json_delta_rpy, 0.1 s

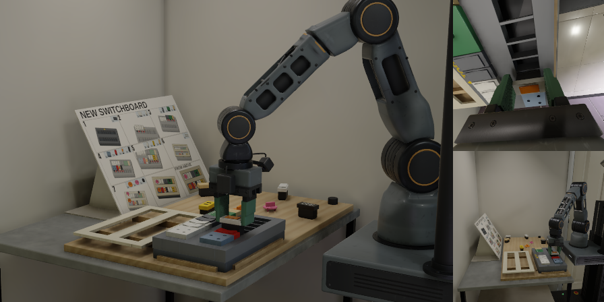R 355 239 95, 0 0 -100, -100 0 0, 48. Base. Camera -374 1537 504, 49 -85 -18, -86 -50 1

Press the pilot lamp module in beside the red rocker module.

{"arm": {"position": {"x": 0.0, "y": 0.0, "z": -4.3}, "grip": 0.41}}
